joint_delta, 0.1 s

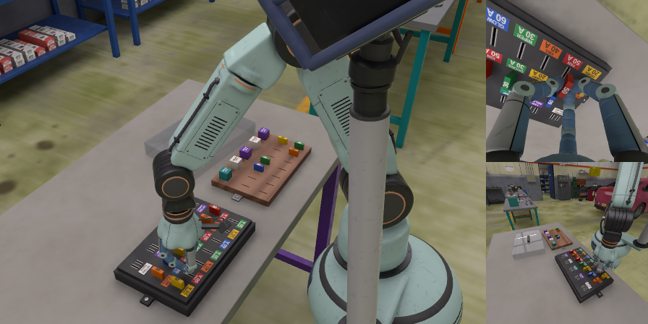R joints -37 15 125 -7 35 -47, 295 230 77, -1 0 -100, 0 100 0, 3, tips 0 -12 145, 5 7 143, -5 7 143. Torso joints 289. Base. Camera -170 766 904, 40 -68 -62, -86 -51 0

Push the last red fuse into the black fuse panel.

R501504500500495499542t500536471i465477459m534477460 B500500500
